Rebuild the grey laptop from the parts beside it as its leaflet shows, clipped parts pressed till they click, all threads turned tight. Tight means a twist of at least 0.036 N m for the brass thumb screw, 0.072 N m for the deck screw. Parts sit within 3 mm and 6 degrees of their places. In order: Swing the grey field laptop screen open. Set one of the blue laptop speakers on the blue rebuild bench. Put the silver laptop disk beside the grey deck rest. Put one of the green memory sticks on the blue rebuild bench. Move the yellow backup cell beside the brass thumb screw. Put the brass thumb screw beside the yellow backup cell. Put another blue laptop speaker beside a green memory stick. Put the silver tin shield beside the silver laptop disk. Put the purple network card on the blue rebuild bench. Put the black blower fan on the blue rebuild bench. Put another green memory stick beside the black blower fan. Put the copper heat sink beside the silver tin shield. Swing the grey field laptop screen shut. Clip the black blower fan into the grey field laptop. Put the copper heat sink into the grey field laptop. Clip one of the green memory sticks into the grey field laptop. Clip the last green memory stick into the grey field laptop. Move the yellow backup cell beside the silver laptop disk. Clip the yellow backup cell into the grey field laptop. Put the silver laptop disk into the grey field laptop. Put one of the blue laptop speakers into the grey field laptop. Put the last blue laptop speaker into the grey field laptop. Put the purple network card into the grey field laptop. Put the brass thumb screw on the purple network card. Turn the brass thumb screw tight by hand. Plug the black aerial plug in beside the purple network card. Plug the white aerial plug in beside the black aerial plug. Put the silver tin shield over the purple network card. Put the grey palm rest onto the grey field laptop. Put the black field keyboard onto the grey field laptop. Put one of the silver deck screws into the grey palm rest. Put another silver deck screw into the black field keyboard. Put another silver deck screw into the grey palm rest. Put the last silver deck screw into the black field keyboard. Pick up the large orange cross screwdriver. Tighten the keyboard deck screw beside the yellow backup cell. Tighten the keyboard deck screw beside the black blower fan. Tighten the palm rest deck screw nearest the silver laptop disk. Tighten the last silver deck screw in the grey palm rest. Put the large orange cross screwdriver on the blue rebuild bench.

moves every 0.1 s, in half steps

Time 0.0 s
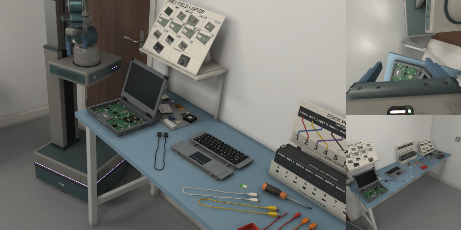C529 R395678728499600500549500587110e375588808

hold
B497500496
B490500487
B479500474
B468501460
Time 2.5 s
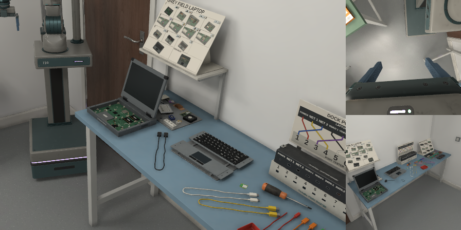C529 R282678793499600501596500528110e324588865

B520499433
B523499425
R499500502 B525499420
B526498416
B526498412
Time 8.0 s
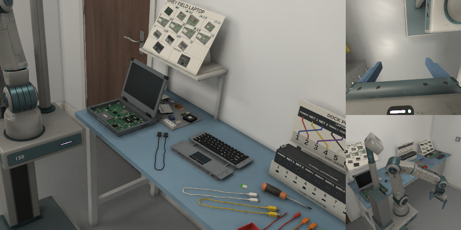C529 R342678528499600500577500564110e350588612

B557503537
B554502534
B551502532
B548502530
B544502527
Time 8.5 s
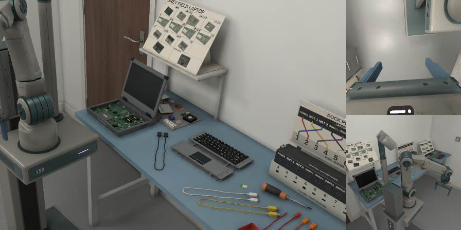C529 R373678506499600500568500573110e370588590

B540501523
B536501520
B532501519
B528501517
B524501512
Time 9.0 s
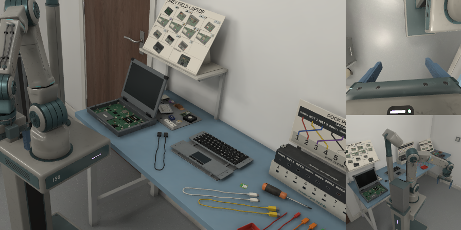C529 R394678495499600500561500579110e385588577

B520500509
B516500507
B511500506
B506500505
R497500501
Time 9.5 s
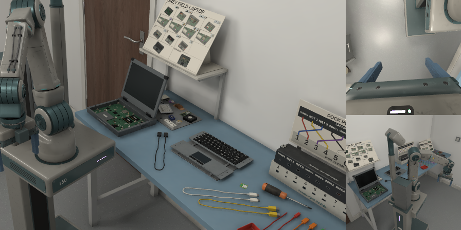C529 R400678491499600500560500580110e391588573

hold
hold
hold
B500500500
R500508500e500508500
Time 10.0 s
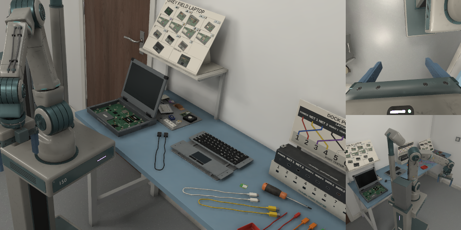C529 R400678491499600500560500580110e391588573

R500520500e500520500
R500532500e500534500
R500542500e500540500
R500552500e504542497
R500552500e504542497
